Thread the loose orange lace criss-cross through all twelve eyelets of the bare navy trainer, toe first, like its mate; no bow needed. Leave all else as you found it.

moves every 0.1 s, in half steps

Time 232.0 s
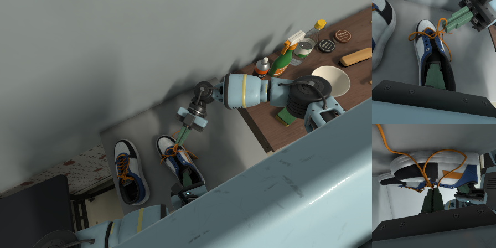C570 R474663286448534421585507448003e573623307 L479669260479571567596500529000e417608213

R500502500500504500500
R499502502500516500500
R496504503500528500500
R498504504500534500500
R499506502500536500500
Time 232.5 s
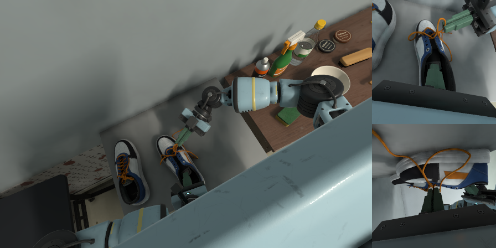C570 R473663286433534434572507431003e581623308 L479669260479571567596500529000e417608213

R498504504500536500500
R498504504500534500500
R500504504500534500500
R500504504501532503500
R501502503499522502500
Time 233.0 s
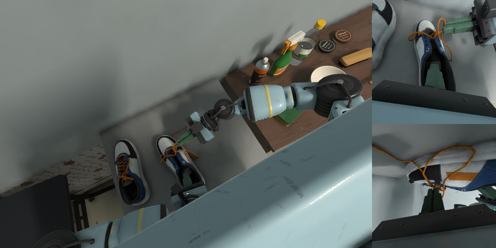C570 R473665287416534457548507413003e592623307 L479669260479571567596500529000e417608213

R500500500500508500500
hold
R499500502
hold
hold
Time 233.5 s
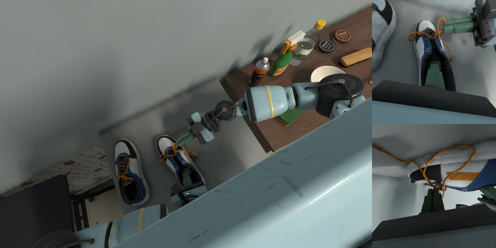C570 R473665287416534458547507412003e593622307 L479669260479571567596500529000e417608213

hold
R500500500500486500500
R500496500500472500500
R499494502500466500500
R499494502500464500500
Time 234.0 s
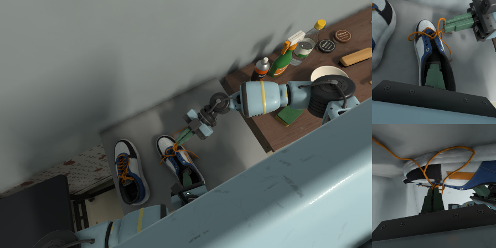C570 R473664287426534442563508423003e588623307 L479669260479571567596500529000e417608213

R499494502500464500500
R499494502500468500500
R500496500500480500500
hold
hold
hold
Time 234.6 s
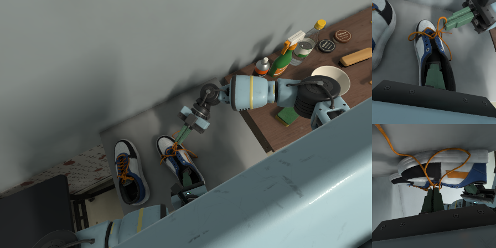C570 R473663288438534429577508436003e579623308 L479669260479571567596500529000e417608213

R494504504501496498500
R488506505501492498500
R487504503500492500500
R491504500498492499500
R496504495
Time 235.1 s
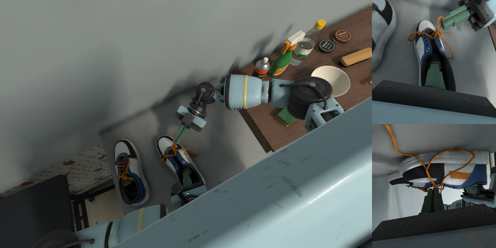C570 R471664288442534426580507441003e574624307 L479669260479571567596500529000e417608213

R497504492500498500500
R499504493
hold
hold
hold
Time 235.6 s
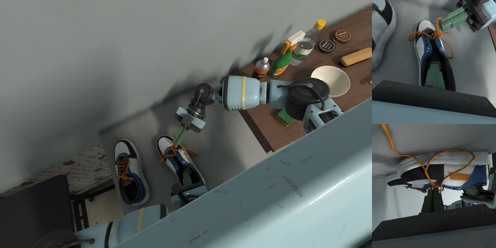C570 R470664287443534425581507442003e573624307 L479669260479571567596500529000e417608213

hold
R501500494
R501500489
R501500489
R501500489
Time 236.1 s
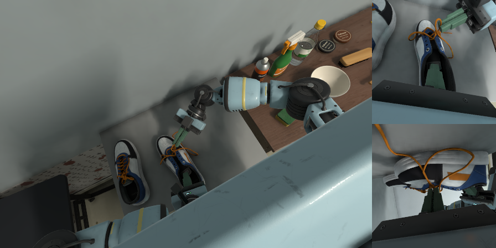C570 R470664286443534425581507442003e574624307 L479669260479571567596500529000e417608213

R501500489
R501500489
R499500493
hold
hold
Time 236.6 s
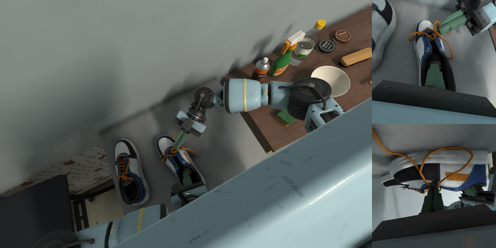C570 R470664283443534425581507441003e574625307 L479669260479571567596500529000e417608213

hold
hold
hold
hold
hold
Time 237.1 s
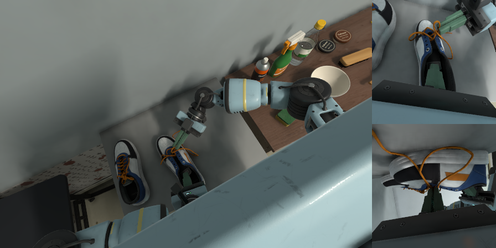C570 R470664283443534425581507442003e574625307 L479669260479571567596500529000e417608213

R497500501
R495502502
R493502501
R493502501
hold
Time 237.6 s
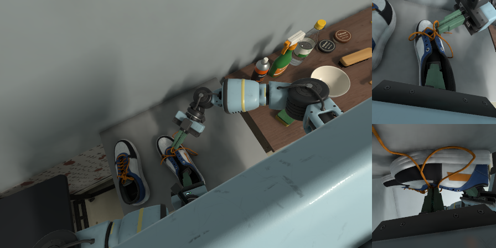C570 R469665283443534425581507442003e573625307 L479669260479571567596500529000e417608213

hold
hold
hold
hold
hold
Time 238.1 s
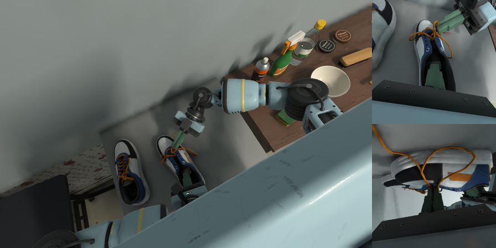C570 R469665283443534425581507442003e573625307 L479669260479571567596500529000e417608213

hold
hold
R499500506
R498502512
R498500517
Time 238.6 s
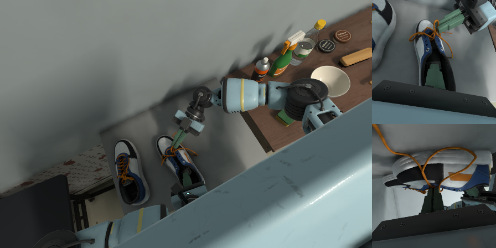C570 R469665285443534425581507442003e572625307 L479669260479571567596500529000e417608213

R501500516
R501500507
R499502497
R499500488
R500500487
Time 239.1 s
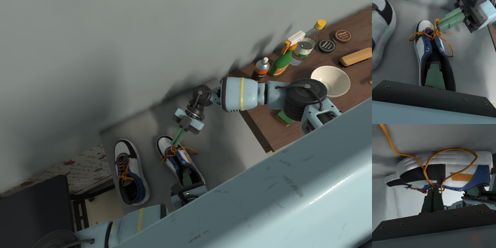C570 R469665286443534425581507442003e572625307 L479669260479571567596500529000e417608213

R502500488
R503500486
hold
hold
hold
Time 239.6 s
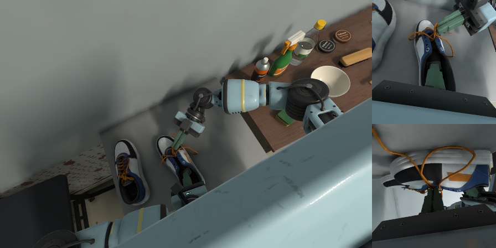C570 R469665283443534425581507441003e573625307 L479669260479571567596500529000e417608213

hold
hold
R495500504
R492500512
R490500515
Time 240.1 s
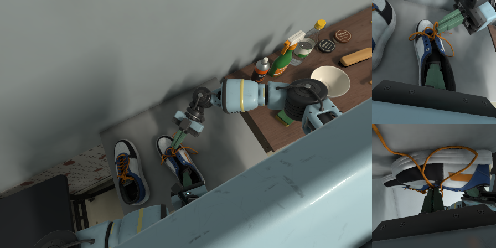C570 R469665284443534425581507442003e572625307 L479669260479571567596500529000e417608213

R492502516
hold
R499500497
R501500489
R504500488
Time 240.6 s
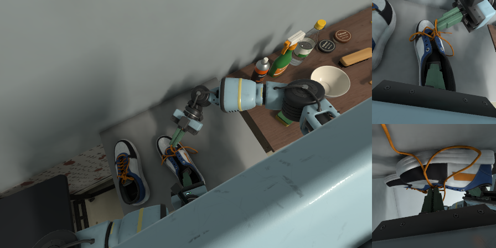C570 R467665285443534425581507442003e571625306 L479669260479571567596500529000e417608213

R505500487
R506500488
R506502488
R505502489
R504502493
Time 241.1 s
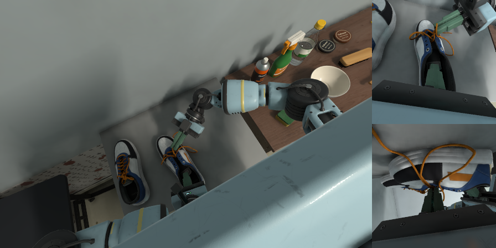C570 R469665283443534425581507441003e573625307 L479669260479571567596500529000e417608213

hold
hold
hold
hold
hold
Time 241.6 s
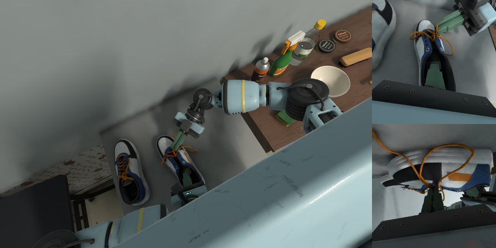C570 R469665282443534425581507441003e573625307 L479669260479571567596500529000e417608213

hold
R501504498
R503504499 L501498498
R503502499 L504484493500502500500
L509472487500504500500
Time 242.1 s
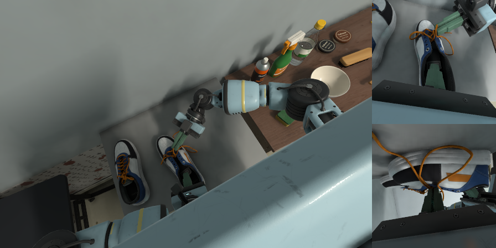C570 R469665282443534425581507441003e573625307 L480668259480571567596500529000e417608213

L512478481
L515494480
L512512486
L506526492e506514505
L497528501
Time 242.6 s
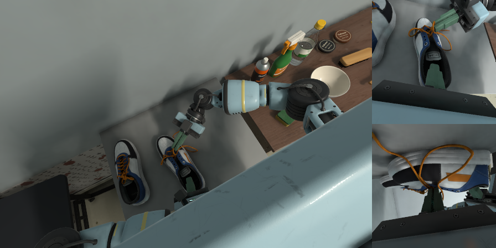C570 R469665282443534425581507442003e573625307 L483668255481571567596500527000e419609214

L493522510
L486520513498500499500
L482510518
L483494516
L492478512
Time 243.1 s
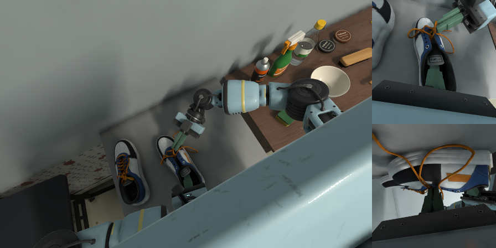C570 R469665282443534425581507442003e573625307 L480670259481572567596500527000e417609213

L497482505
hold
hold
hold
R500500500500500500510
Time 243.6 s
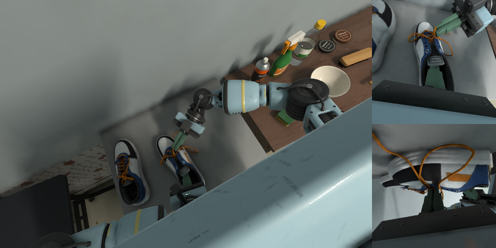C570 R469665282443534425581507442003e573625307 L479667259481572567596500527000e417607212

hold
hold
hold
R502500501
R508496511
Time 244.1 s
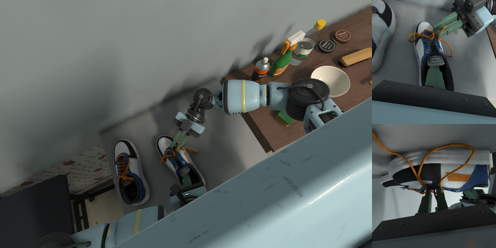C570 R469665282443534425581507442013e573625307 L479667259481572567596500527000e417607212

R515492519
R516484522
R514476521
R511464517e513474509
R510460512504498506500
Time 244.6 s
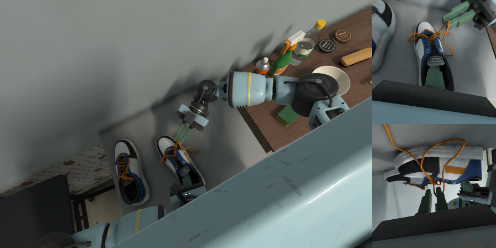C570 R473658288443534425581508442013e577622308 L479668259481572567596500527000e416607212

R505472507526484533500
R503488504548470563500
R500500500560464576500 L500500500
R500502500563464579500
R499500497562462581500
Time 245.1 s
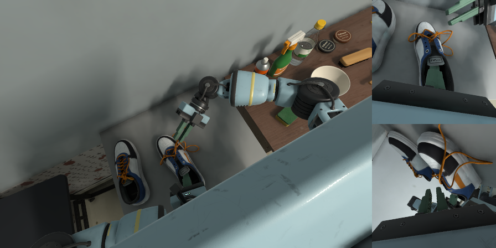C570 R474656288443534425566574483013e579625307 L479667259481572567596500527000e416607212

R499500497563462579500
R498500499563462579500
R500500500563462579500
R500502500562464581500e500520491
R500500500562462581500
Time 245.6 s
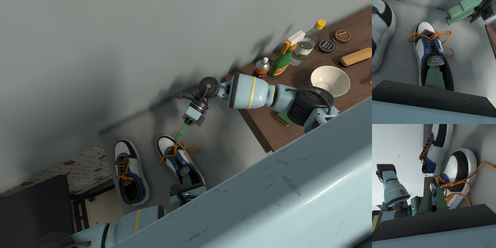C570 R474656288443534425494589545013e578632304 L479667259481572567596500527000e416607212

R500500500563462579500
R499500497559464573500
R498498486549470545500
R496494473537480512500
R494494468532486494500
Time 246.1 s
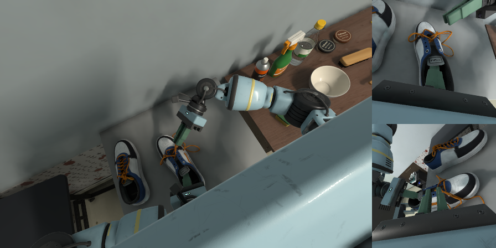C570 R473655284448544427447551568013e577634304 L479667259481572567596500527000e417607212

R494496468531486491500
R493500470530486491500
R492504471528486490500
R491508473522490493500
R490514475
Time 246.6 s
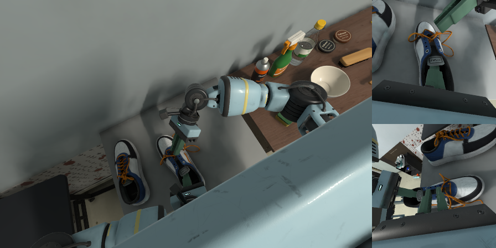C570 R472656277459563434443538573013e571626306 L479667259481572567596500527000e417607212

R490522475503498499500
R491526478
R494518486
hold
hold
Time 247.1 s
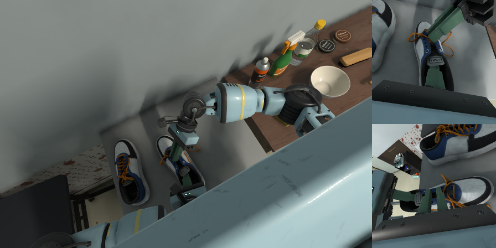C570 R470660273460564435442538572013e569629305 L479667259481572567596500527000e417607212

R500500500
hold
hold
R502504496
R503506495
R504508493
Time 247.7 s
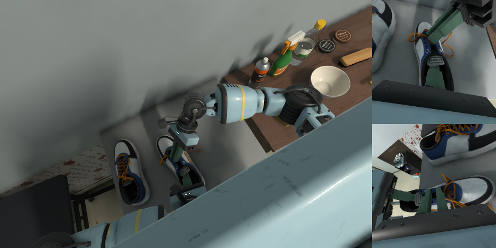C570 R470661272460564435442538572013e569629305 L479667259481572567596500527000e416607212

R503508495
R502508496
R503508499
R499508502
R496506507
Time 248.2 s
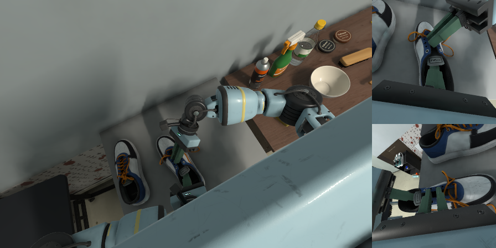C570 R471663271460564435442538573013e570630305 L479667259481572567596500527000e416607212

R494504508500498500500
R494504508
R494504508
R495502509
R495504509
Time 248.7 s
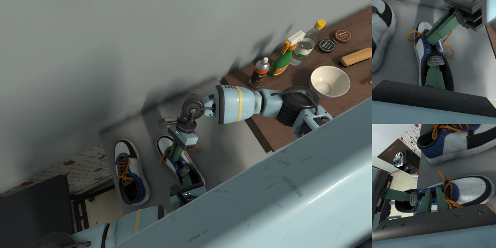C570 R469664273460564434442538572013e568630304 L479667259481572567596500527000e416607212

R494504508
hold
R499500502
hold
hold
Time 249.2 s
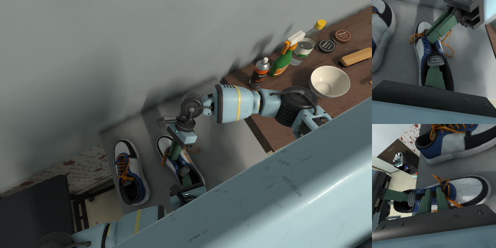C570 R468664274460564434442538572013e567630304 L479667259481572567596500527000e416607212

hold
hold
R500502500
R500504500
R498508499
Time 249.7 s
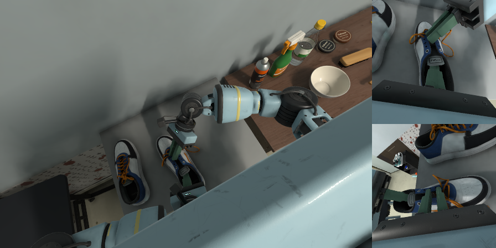C570 R468665274460564434442538572013e567630304 L479667259481572567596500527000e416607212

R500508500
R501510498
R499500502
R499500502
hold
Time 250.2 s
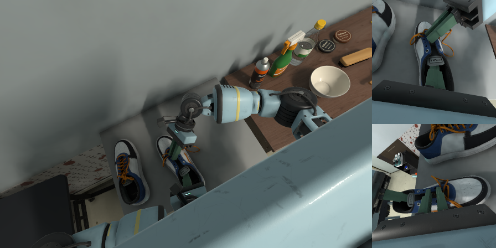C570 R468665275460564434442538572013e567631304 L479668259481572567596500527000e416607212

hold
hold
hold
R500504500 L500498500
R502504501500500500496
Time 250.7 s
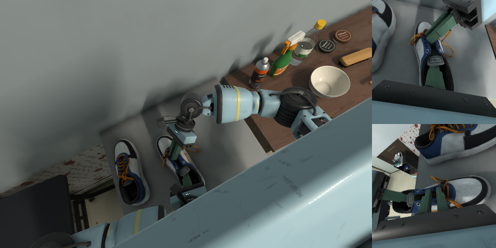C570 R468665275460564434442538572013e567631304 L479667259481572567596500527000e416607212

R503504499 L500498500
hold
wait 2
R502506496
R502506496501498498492
hold
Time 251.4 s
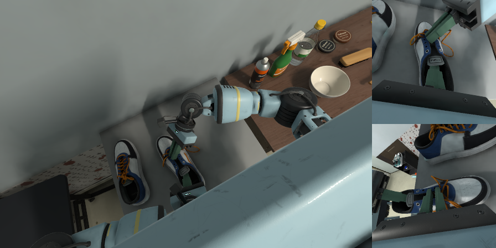C570 R468665275460564435442537572008e567631304 L479667259481572567596500527000e416607212

R504506497
hold
hold
hold
hold
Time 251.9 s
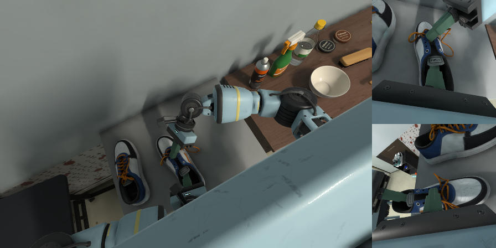C570 R468665275460564434441537572000e567631304 L479667259481572567596500527000e416607212

hold
hold
hold
hold
hold
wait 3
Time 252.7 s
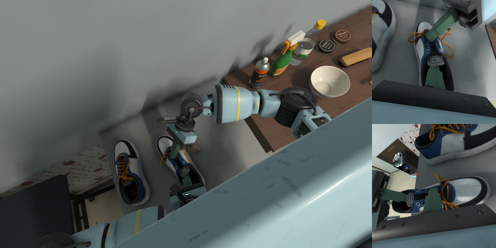C570 R468665275460564434441537572000e567631304 L479667259481572567596500527000e416607212

hold
hold
hold
hold
hold
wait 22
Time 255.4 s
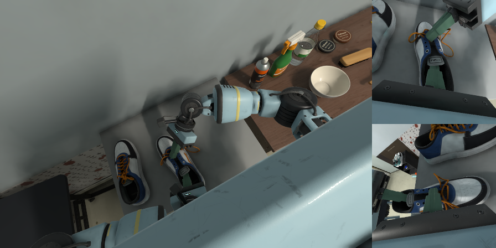C570 R468665275460564434441537572000e567631304 L479667259481572567596500527000e416607212

R499500502501500498530
R497492505 L499500502
R495488509501500498500
R495488511 L500502500
R495492509
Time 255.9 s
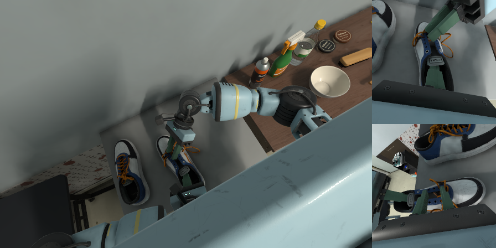C570 R467663276461565435442537572030e566629304 L479667259481571567596500527000e416607212

R495494509
hold
hold
R500500500
hold
